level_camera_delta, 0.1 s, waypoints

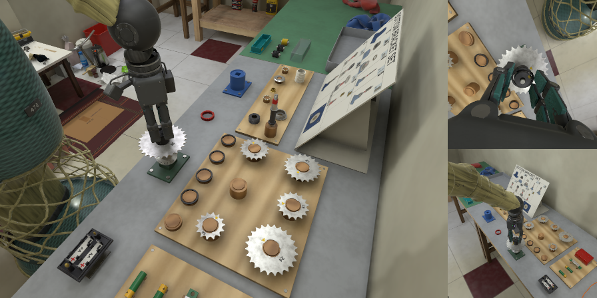R -154 412 460, -1 100 0, -33 -1 94, 41. Camera 546, -1 73 68, 100 1 0

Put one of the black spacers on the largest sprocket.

R500521500500500500487
